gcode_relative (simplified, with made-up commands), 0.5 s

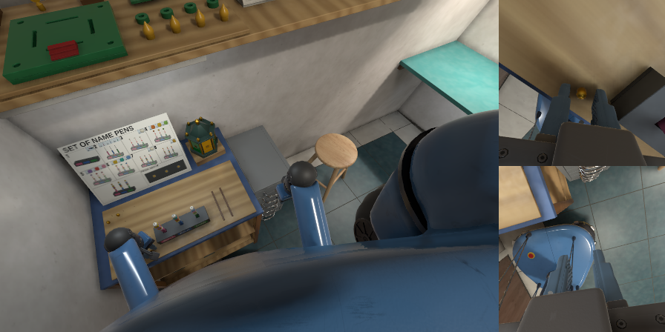R 312 -250 198, 10 0 -100, 0 -100 0, 28. L 350 302 35, 0 0 -100, 58 -81 0, 28. Base. Camera 93 -23 927, 47 -18 -87, -35 -94 0

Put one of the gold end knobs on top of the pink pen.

T2 G91 G1 X0.3 Y-0.5 Z-10.0 A0.0 B0.0 C0.0 S9.5
